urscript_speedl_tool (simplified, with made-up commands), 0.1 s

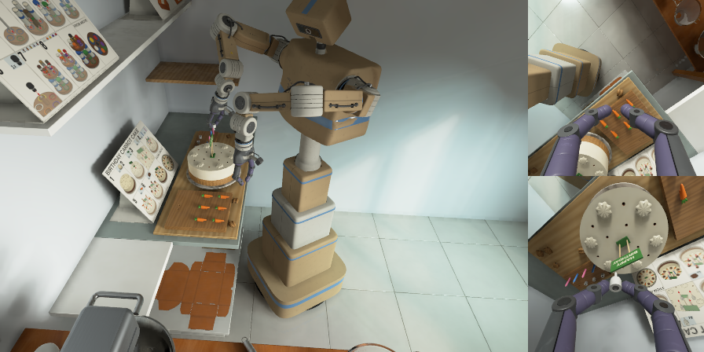R -211 765 1340, -28 94 22, -61 0 -79, 13, tips 0 -16 146, 0 14 147. L -52 773 946, 0 100 0, -66 0 -75, 12, tips 0 15 146, 0 -14 147. Base. Camera 1893, 2 62 78, 100 -3 0

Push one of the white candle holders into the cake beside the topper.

right: speedl(in_tool([0.162, 0.057, 0.186, -0.03, -0.02, -0.15]), a=5)
right: rq_move(255)
right: set_thumb([0.000, 0.000, 0.000])
right: set_index([0.000, 0.000, 0.000])
left: speedl(in_tool([0.006, 0.001, 0.000, 0.00, 0.00, 0.00]), a=5)
left: rq_move(232)
left: set_thumb([0.000, 0.000, 0.000])
left: set_index([0.000, 0.000, 0.000])
set_base([0.000, 0.000, 0.00])
